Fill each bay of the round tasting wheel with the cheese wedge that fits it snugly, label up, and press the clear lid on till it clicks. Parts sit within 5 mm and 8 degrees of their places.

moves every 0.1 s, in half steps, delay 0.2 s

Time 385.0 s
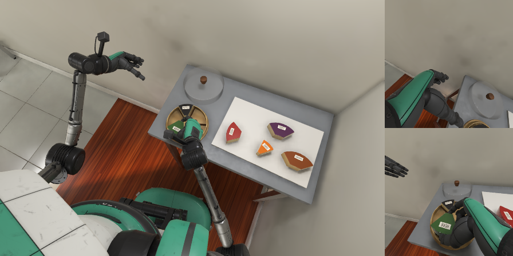C568 R476685322444577531549500587034t515513624i515580625m507545563r490543556l478542550e520681211 L440662375574567496523469408096t515512623i521394624m504394625r487393622l472396602e381668288

R502516501499500496500
R502522501499500496500
R502528501
R503530499
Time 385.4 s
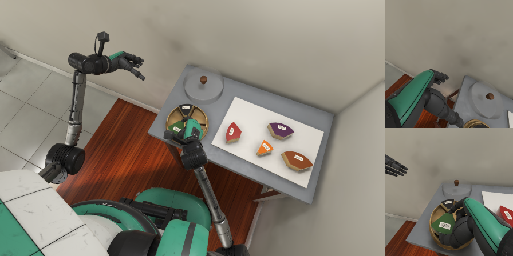C568 R476686322445577531549500587034t515513624i515580625m507545563r490543556l478542550e520681211 L440662375574567496523469408096t515512623i521394624m504394625r487393622l472396602e381668288

R501528498
R501526498
R500520500
R499514502t501512499i500488499
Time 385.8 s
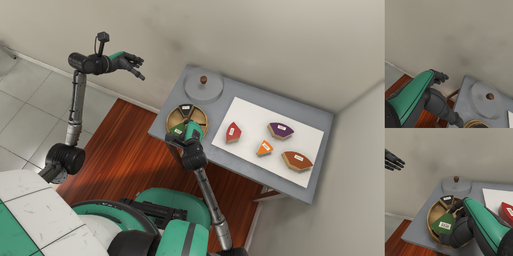C568 R476693322446578531549499587034t515513624i515580625m507545563r490543556l478542550e519681209 L440662375574567496523469408096t515512623i521394624m504394625r487393622l472396602e381668288

Rt500504500i500496500
Rt500499500i500501500
Rt500499500i501501500
Rt500498500i501501500
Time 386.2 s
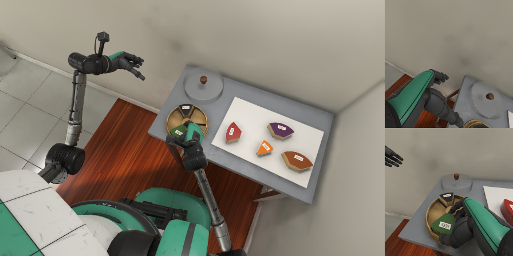C568 R476696322446578531549499587035t515513624i515580625m507545563r490543556l478542550e519681208 L440661375574567496523469408096t515512623i521394624m504394625r487393622l472396602e381668288

Rt500498500i500502500
Rt500497500i500503500
Ri500502500m500500501
Ri500501500m500499505r500500503l500499501
Rm500498507r500499504l501498505
Rm500499507r500498507l501497505
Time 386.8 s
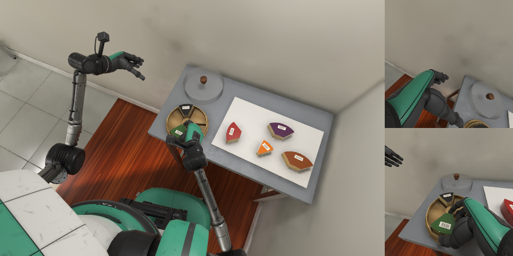C568 R476696322446578531549499587041t515509624i515585626m507545563r490543556l478542550e519681208 L440661375574567496523469408096t515512623i521394624m504394625r487393622l472396602e381668288

Rm500500505r500499504l501499505
Rm500500504r500500503l500500504
R501498498t500499500i500502500r500500502
R501484498r500500502l500500502
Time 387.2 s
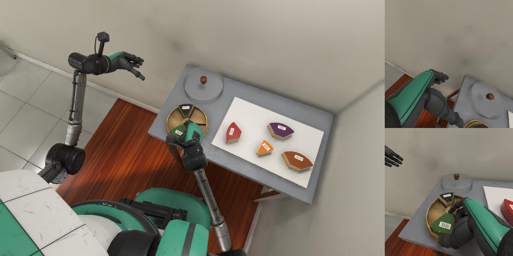C568 R476696322446578531549499587041t515508624i515585626m507543572r490541562l479539556e519681208 L440662375574567496523469408096t515512623i521394624m504394625r487393622l472396602e381668288

R500464500t500497500i500503500
R500440500t500495500i500504500r500499501
R498422499t500497500i500503500r500499501
R500430500t500496500i500504500
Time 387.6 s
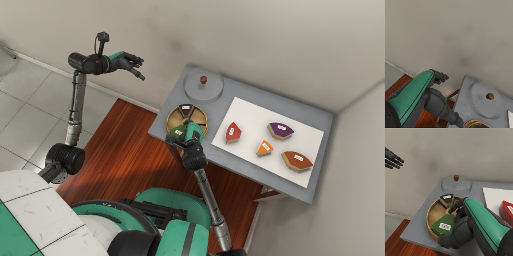C568 R477693322446578531549499587043t515507624i515587626m507543574r490542565l478539559e519681209 L440661375574567496523469408096t515512623i521394624m504394625r487393622l472396602e381668288

R500450500
R500476500
R500492500
hold
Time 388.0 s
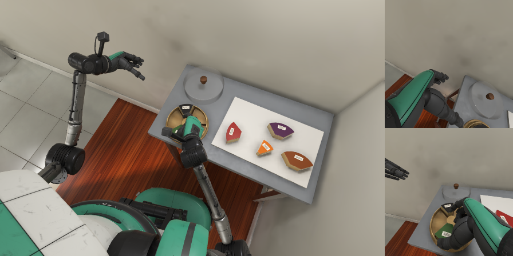C568 R476680322446578531549499587049t515503624i515591626m507543574r490541566l478539559e520681215 L440661375574567496523469408096t515512623i521394624m504394625r487393622l472396602e381668288

hold
B501504500
B505516500
B509531501
R490500505499502497500 B513543501
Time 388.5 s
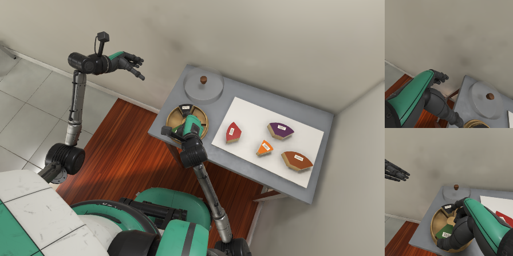C568 R476678322446578531549499587051t515502624i515592626m507543574r490541566l478539559e519681216 L440661375573568496523469408096t515512623i521394624m504394625r487393622l472396602e381668288

B514547501
B513543501
B509530501
B504513500
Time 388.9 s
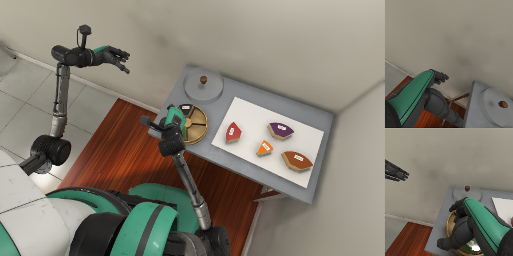C568 R458678332447579531549499587051t515502624i515592626m507543574r490541566l478539559e504681224 L422662385574567496524468408096t515512623i521394624m504394625r487393622l472396602e366668296

hold
hold
hold
hold
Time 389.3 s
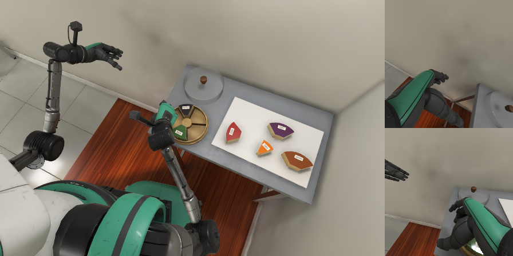C568 R454678334446578531549499587051t515502624i515592626m507543574r490541566l478539559e497681228 L418661387574567496524469408096t515512623i521394624m504394625r487393622l472396602e358668300

hold
hold
hold
hold
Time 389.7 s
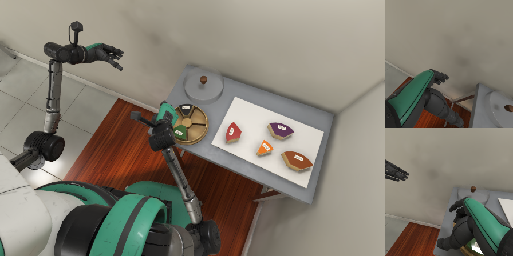C568 R453678334446579531549499587051t515502624i515592626m507543574r490541566l478539559e497681227 L417662387574567496524469408096t515512623i521394624m504394625r487393622l472396602e359668299

hold
hold
R504500499499496497500
R513500498497490495500
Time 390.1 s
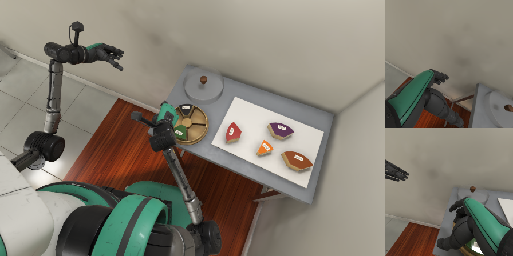C568 R454678334446578531549499587051t515502624i515592626m507543574r490541566l478539559e497681228 L418661387574568496524469408096t515512623i521394624m504394625r487393622l472396602e359668299

R528500497495482490500
R537500496492476485500
R546498494492472480500
R548500495492468478500
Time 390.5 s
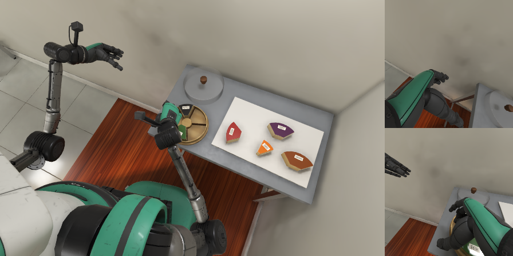C568 R458679333448582524541499591051t515502624i515592626m507543574r490541566l478539559e501679228 L418661387574567496524469408096t515512623i521394624m504394625r487393622l472396602e359668299

R549500493494466479500
R549500493495466477500
R549500493495468477500
R549498493497468478500
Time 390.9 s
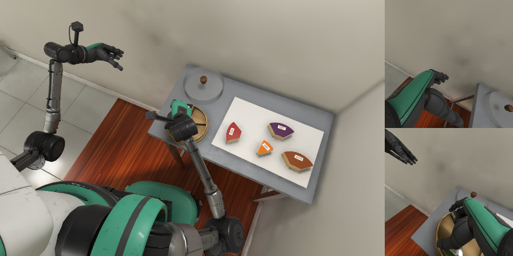C568 R468679331457590509518499598051t515502624i515592626m507543574r490541566l478539559e513672231 L418662387574567496524469408096t515512623i521394624m504394625r487393622l472396602e359668299

R549500491499466478500
R549500491501466477500
R547502491503466478500
R547502491503468478500
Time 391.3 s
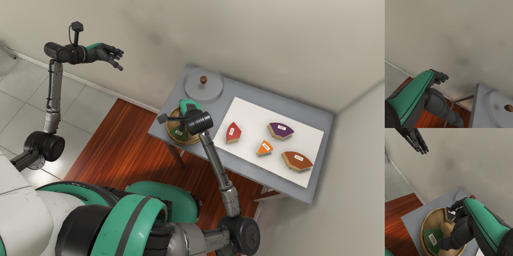C568 R478679330470595500497499600051t515502624i515592626m507543574r490541566l478539559e522665232 L418662387574567496524469408096t515512623i521394624m504394625r487393622l472396602e359668299

R547502491505468479500
R547500491506466477500
R546502488508466477500
R548502489509466480500
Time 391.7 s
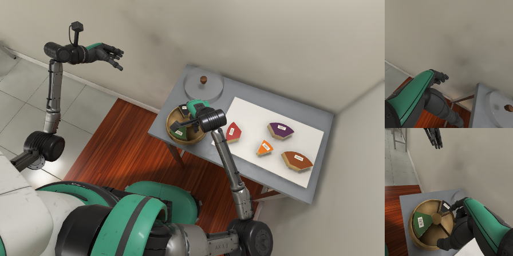C568 R490680328489599497470499595051t515502624i515592626m507543574r490541566l478539559e528658230 L418662387574567496524469408096t515512623i521394624m504394625r487393622l472396602e359668299

R548502489509466480500
R548502489511468480500
R549502487513468481500e507484473
R547502486515466482500
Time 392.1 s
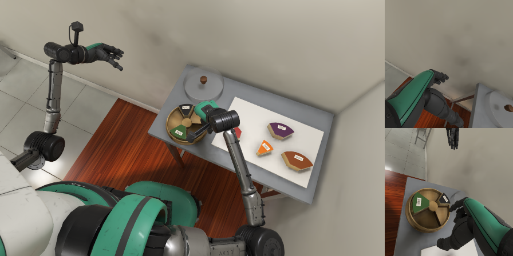C568 R500680326504600503447499585051t515502624i515592626m507543574r490541566l478539559e532652226 L418661387574567496524469408096t515512623i521394624m504394625r487393622l472396602e359668299

R549502487514466484500
R549502487514466484500
R549502487516466484500
R549504487518466485500
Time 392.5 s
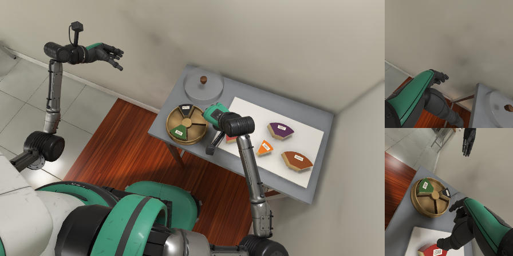C568 R511681323514598516428499570051t515502624i515592626m507543574r490541566l478539559e534648220 L418661387574567496524469408096t515512623i521394624m504394625r487393622l472396602e359668299

R551504488519466487500
R551504488519468487500
R544510488516472489500
R535516491513476492500
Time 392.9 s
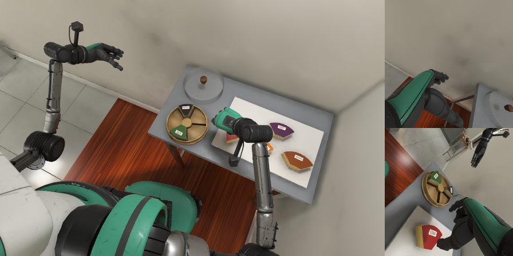C568 R522681321518593533413499550051t515502624i515592626m507543574r490541566l478539559e532649215 L418662387574567496524469408096t515512623i521394624m504394625r487393622l472396602e359668299

R523518495508484496500
R511516498505492497500
R504510499
hold
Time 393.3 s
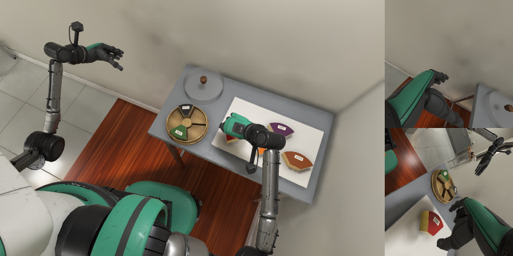C568 R528684320517589543407499537051t515502624i515592626m507543574r490541566l478539559e530652213 L418661387574567496524469408096t515512623i521394624m504394625r487393622l472396602e359668299

hold
hold
R501510498t500503500i500498500
R501524496500498500500t500507500i500493500m500500498r500500499l501500499
R503538497t500501500i499500500m499500500r500500501l500500501
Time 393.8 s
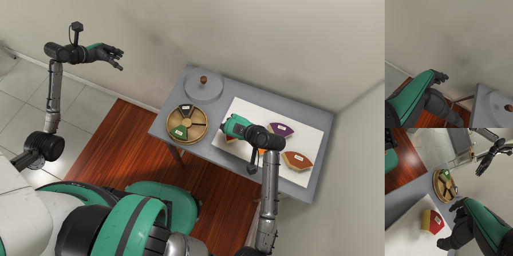C568 R529685320517588544407500536051t515502624i515592626m507543574r490541566l478539559e530652212 L418661387574567496524469408096t515512623i521394624m504394625r487393622l472396602e359668299

R503544497t500505500i500496500r500499500l501500500
R503536499t500501500i500498500m500500501r500500501l500500501
R500522500t500504500i500496500
R500508500t500499500i500499500
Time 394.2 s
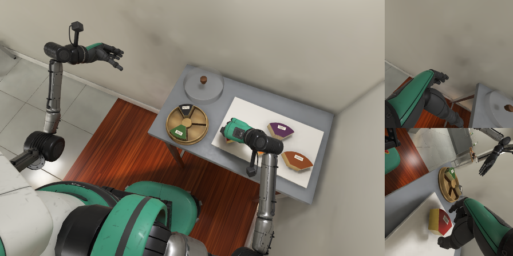C568 R529693319517588544407500536043t515507624i515587626m506543574r490540566l479539559e528654212 L418661387574568496524469408096t515512623i521394624m504394625r487393622l472396602e359668299

Rt500499500
Rt500499500i500501500
Rt500502500i500498500
Rt500504500i500496500
Rt500504500
Rt500504500i500496500
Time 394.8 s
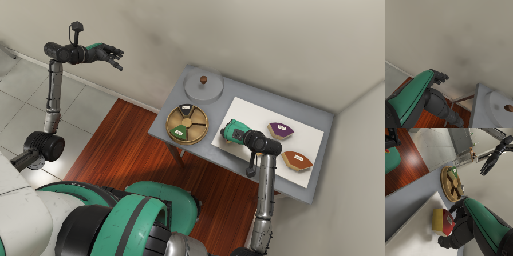C568 R529695319517588544407500536042t515508624i515585626m506543574r490540566l479539560e527655212 L418661387574567496524469408096t515512623i521394624m504394625r487393622l472396602e359668299

Rt500504500i500496500
Ri500501500
Ri500496500
Rt501508499i501490499m500500498r500500497l500500498
Rt501513499i501484498m500500497l501500497
Rm500500497r500500497
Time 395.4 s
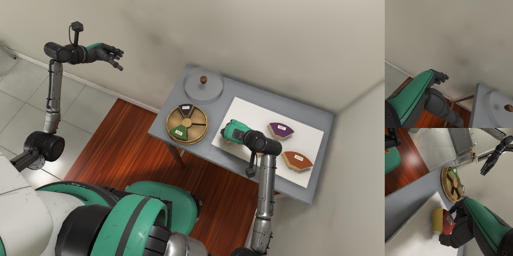C568 R529695319517588544407500536035t515512624i515582626m506543574r490540566l479539560e527655212 L418661387574567496524469408096t515512623i521394624m504394625r487393622l472396602e359668299

R500496500t500515498i501484498m500500497r500500497l501501497
R500484500m500500497r500500497
R500468500t501516498m500500497r500500497l500500498
R497444501500502500500m500500497r500500497l500500498
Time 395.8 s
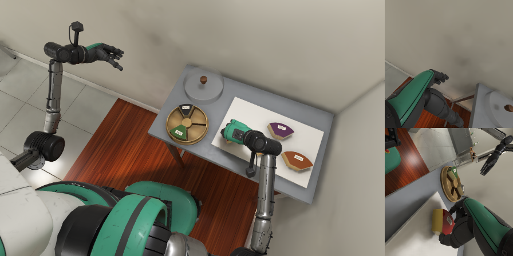C568 R529695319517588544407500536034t515513624i515580625m506543570r490540562l479540556e527655212 L418662387574567496524469408096t515512623i521394624m504394625r487393622l472396602e359668299

R495428503500504500500
R491432503500512500500t500515498m500500497r500501497l500501498
R485450508500522500500
R480474510500532500500
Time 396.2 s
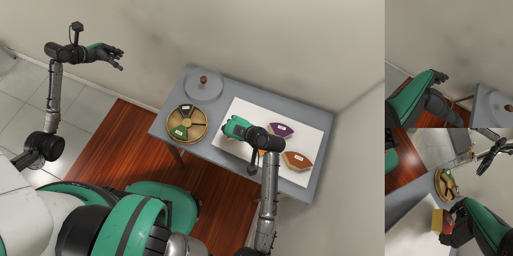C568 R529685319517588544407500537033t515513624i515580625m506543567r490540559l479540554e529653212 L418661387574568496524469408096t515512623i521394624m504394625r487393622l472396602e359668299

R477490513500536500500m500501498r499501499l500501498
R474500514500538500500
R474500514502540501500
R474500514502540501500m500501499r500501499
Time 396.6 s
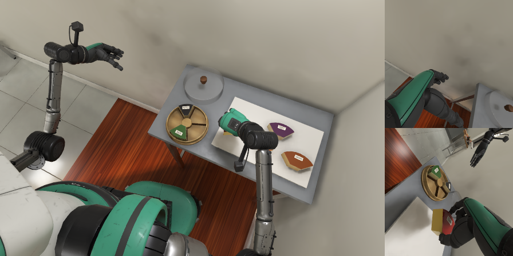C568 R526678321526588539417500555034t515513624i515580625m506544564r490541557l478541552e530652211 L418662387574568496524469408096t515512623i521394624m504394625r487393622l472396602e359668299

R474500514502540501500
R474500514500540500500
R475500513500540500500
R476500515500540500500
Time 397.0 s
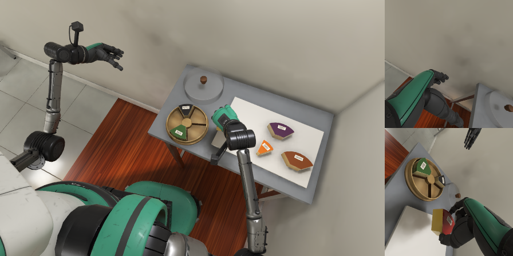C568 R521679324536588530436500577034t515513624i515580625m506545562r490542556l478542551e529653212 L418661387574568496524469408096t515512623i521394624m504394625r487393622l472396602e359668299

R476500515500540500500
R478500516500540500500
R476500515502540501500
R476500515503540499500
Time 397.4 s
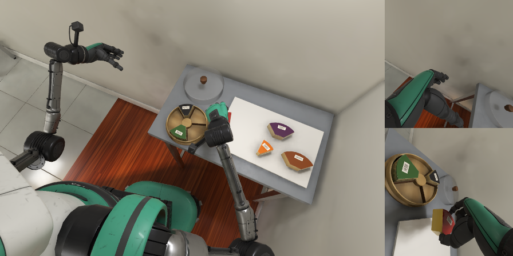C568 R516679327543588518461500592034t515513624i515580625m506545562r490543556l478542550e528657219 L418661387574568496524469408096t515512623i521394624m504394625r487393622l472396602e359668299

R478500516501540498500
R478500516500540500500
R478500516500540500500
R478500516500540500500
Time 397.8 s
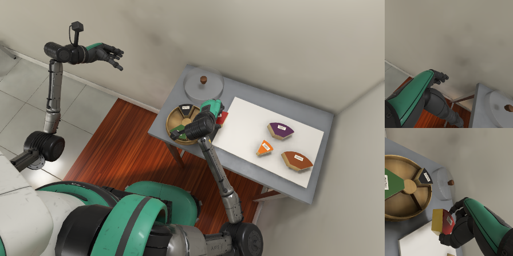C568 R512680329547588507486500599034t515513624i515580625m506545562r490543556l478542550e522664230 L418661387574568496524469408096t515512623i521394624m504394625r487393622l472396602e359668299

R476498515501540498500
R476498515501540498500
R478500516500540500500
R480500516500540500500
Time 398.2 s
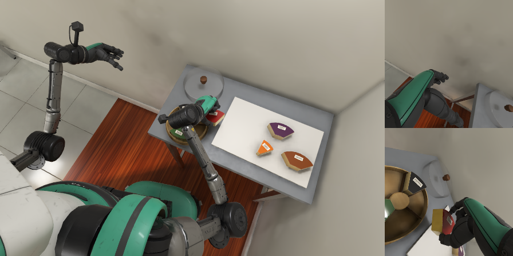C568 R507680332546588491519500598034t515513624i515580625m506545562r490543556l478542550e514670243 L418662387574568496524469408096t515512623i521394624m504394625r487393622l472396602e359668299

R480500516500540500500
R478500516500538500500
R480498516503536499500e418520544
R480498516503538499500e378532537
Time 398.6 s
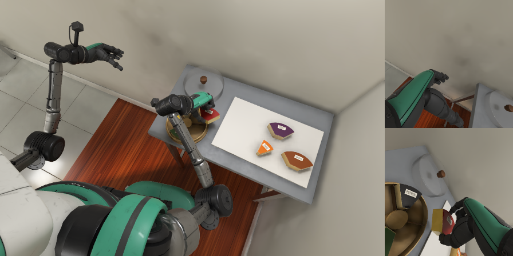C568 R503680335542588480544500590034t515513624i515580625m506545562r490543556l478542550e505672255 L418662387574568496524469408096t515512623i521394624m504394625r487393622l472396602e359668299

R478502514500540500500e366524535
R479502512498540499500e383506534
R481502513498538499500e402492534
R484506511501532498500t499515498r500501500e428486526
